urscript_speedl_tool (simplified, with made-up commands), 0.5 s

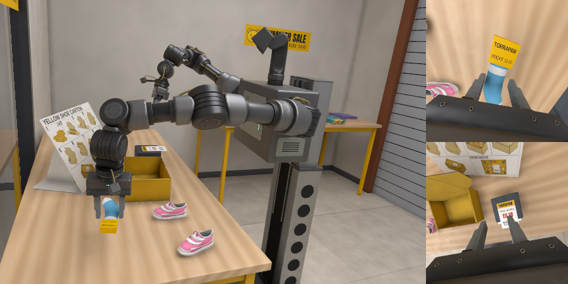R -250 302 1492, -20 95 -24, -29 17 94, 44. L -243 456 817, -3 99 16, -98 0 -20, 50. Base. Camera 550, 3 27 96, 100 -9 0

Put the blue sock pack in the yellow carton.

right: speedl(in_tool([0.000, 0.000, 0.000, 0.00, 0.00, 0.00]), a=5)
right: rq_move(152)
left: speedl(in_tool([0.000, 0.001, -0.001, 0.00, 0.00, 0.00]), a=5)
left: rq_move(171)
set_base([0.000, 0.000, 0.000])
